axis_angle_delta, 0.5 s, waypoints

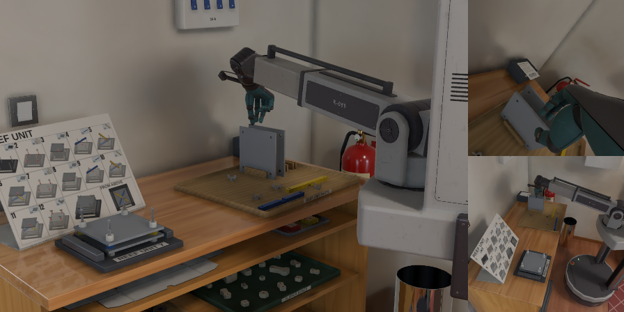R 647 -435 206, 2 1 -100, -7 -100 -1, 22, tips 15 29 122, 24 66 123, 6 66 122, -9 31 78, -18 32 70. Base. Camera -214 1448 627, 43 -86 -25, -90 -45 -1

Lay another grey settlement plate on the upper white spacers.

position: -0.9 -6.9 -1.4; rotation: -0.03 0.09 -1.00 12.7; gripper: 2.2; thumb: 0.0 0.0 0.0; index: 0.0 -0.1 0.0; middle: 0.0 -0.1 0.0; ring: 0.0 0.0 -0.1; little: 0.0 0.1 0.1
base: 0.0 0.0 0.0
